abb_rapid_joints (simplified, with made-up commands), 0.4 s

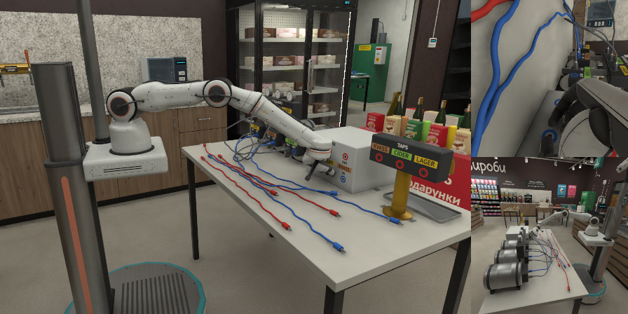R joints 24 76 47 -90 -78 22, 869 -124 847, 76 16 -64, -20 98 0, 9, tips 25 45 154, 25 88 156, 9 61 101, -14 58 88, -31 56 83. Torso joints 591. Base. Camera 108 -1267 1362, 27 91 -32, 96 -29 -1
MoveAbsJ [24.0,76.3,47.4,-89.6,-78.1,22.2], v10, fine, tool0;
g_MoveTo 8.5;
Set_thumb [24.9,44.9,154.2];
Set_index [25.2,88.0,156.2];
Set_middle [8.8,61.5,101.3];
Set_ring [-13.9,57.6,88.0];
Set_little [-30.6,56.2,82.8];
Set_torso [590.7];
Set_base [0.0,0.0,0.0];

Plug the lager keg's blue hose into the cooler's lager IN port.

MoveAbsJ [25.0,70.9,59.1,-87.1,-74.6,13.9], v150, fine, tool0;
g_MoveTo 3.2;
Set_thumb [24.8,50.0,154.2];
Set_index [25.2,83.8,156.3];
Set_middle [8.8,61.4,104.9];
Set_ring [-13.9,56.7,94.2];
Set_little [-30.0,55.3,85.3];
